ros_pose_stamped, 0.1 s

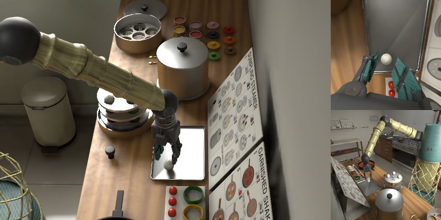R 833 -460 74, 0 1 -100, 82 -58 0, 46. Camera 621 -1546 1348, 14 70 -70, 97 -24 -5
pose: {position: {x: 0.8331, y: -0.4602, z: 0.0740}, orientation: {x: -0.888, y: -0.460, z: -0.002, w: 0.003}}
gripper: {position: 0.0458}

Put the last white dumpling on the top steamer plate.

pose: {position: {x: 0.8342, y: -0.4621, z: 0.0529}, orientation: {x: -0.888, y: -0.460, z: -0.001, w: 0.003}}
gripper: {position: 0.0428}
